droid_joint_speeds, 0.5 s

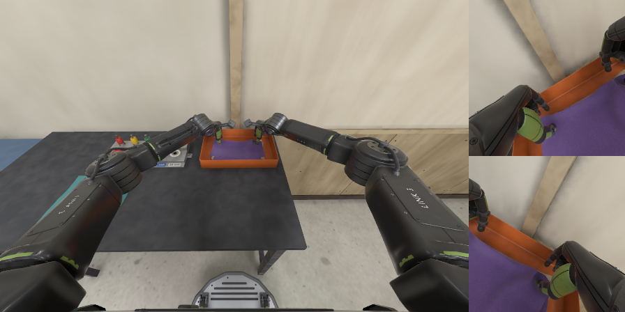R joints 79 22 -92 59 -127 41 -123, 711 -109 896, 15 15 -98, 99 1 15, 16, tips 15 25 124, 15 69 125, 7 43 74, -10 40 66, -21 39 59. L joints 72 16 -77 58 43 -49 54, 705 68 894, 14 -15 -98, -99 1 -14, 17, tips 15 -25 124, 15 -69 126, 6 -44 74, -10 -40 66, -22 -39 60. Torso joints 425. Base. Head 0 46. Camera 106 0 1395, 69 0 -72, 0 -100 0

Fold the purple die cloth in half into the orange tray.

[0.07, 0.04, 0.01, 0.08, 0.04, 0.08, -0.01, 0.83, 0.000, 0.000, 0.000, 0.000, 0.000, 0.000, 0.000, 0.000, 0.000, 0.000, 0.000, 0.000, 0.000, 0.000, 0.000, 0.07, 0.04, -0.02, 0.08, 0.06, -0.07, 0.01, 0.82, 0.000, 0.000, 0.000, 0.000, 0.000, 0.000, 0.000, 0.000, 0.000, 0.000, 0.000, 0.000, 0.000, 0.000, 0.000, -0.001, 0.000, 0.000, 0.000, 0.00, 0.00]
